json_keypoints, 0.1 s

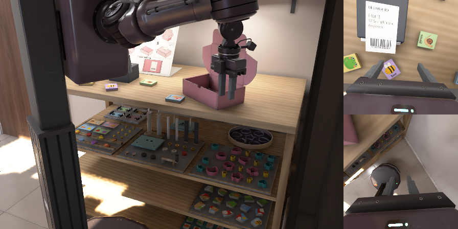R 378 -290 149, 1 -1 -100, 0 -100 1, 32. L 308 360 87, 21 5 -98, 56 -83 7, 94. Base. Camera -309 -1004 506, 51 76 -40, 83 -55 0
{"right": {"points": [376.3, -288.9, 269.5, 377.5, -263.5, 149.3, 377.7, -315.8, 149.6]}, "left": {"points": [283.5, 353.6, 203.9, 340.3, 312.7, 90.8, 276.6, 407.5, 82.6]}, "base": [0.0, 0.0, 0.000]}

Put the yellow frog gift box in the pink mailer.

{"right": {"points": [376.4, -289.2, 269.3, 377.8, -263.7, 149.2, 377.9, -316.0, 149.5]}, "left": {"points": [256.6, 394.7, 202.8, 310.9, 356.4, 87.7, 237.2, 443.8, 80.8]}, "base": [0.1, -0.1, 0.000]}
